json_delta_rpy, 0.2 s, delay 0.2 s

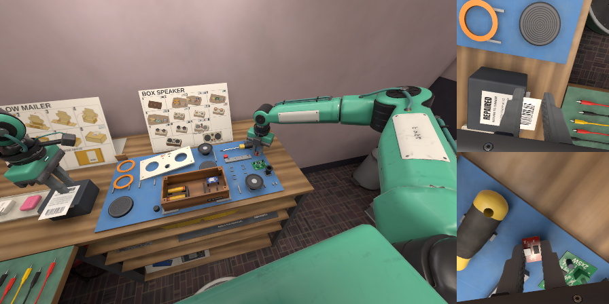R 621 -338 31, 0 1 -100, -74 -67 -1, 19. L 537 342 181, -1 0 -100, -100 8 1, 22. Base. Camera 134 -26 577, 68 -23 -70, -32 -95 0

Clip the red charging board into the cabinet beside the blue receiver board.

{"right": {"position": {"x": -20.9, "y": 36.8, "z": 18.1}, "rotation": {"roll": 0.0, "pitch": -0.1, "yaw": 19.0}, "grip": 0.00}}
